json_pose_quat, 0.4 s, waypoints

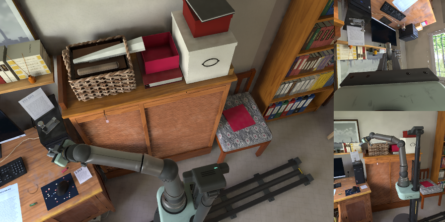R 578 -185 1504, 78 -38 -50, 44 90 0, 13. Base. Camera 128 383 2602, -8 -53 -84, -98 18 -2
{"arm": {"position": [0.578, -0.185, 1.504], "rotation": [0.486, 0.196, 0.844, -0.112], "gripper": 0.013}, "base": [0.000, 0.000, 0.000]}

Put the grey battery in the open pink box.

{"arm": {"position": [0.577, -0.184, 1.505], "rotation": [0.486, 0.197, 0.844, -0.112], "gripper": 0.000}, "base": [-0.036, -0.007, -0.214]}
